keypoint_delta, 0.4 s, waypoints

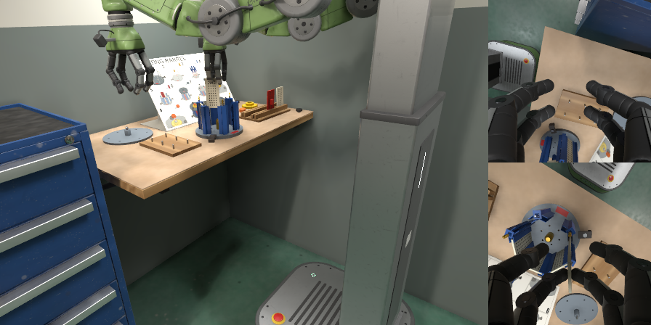R -101 168 1121, 0 100 0, -16 0 -99, 48, tips 18 -32 147, 18 32 147, -18 7 146, -18 -8 146. L -302 143 859, 1 100 0, -91 1 42, 38, tips 18 27 146, 18 -27 146, -18 -26 146, -18 27 147. Base. Camera 1179, -2 40 92, 100 4 0

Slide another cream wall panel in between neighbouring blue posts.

R501539501499499495500499503t500500500i500500500m500491496r500509496 L500500500496500502504500498t500500500i500500500m500500500r500500500 B500500500
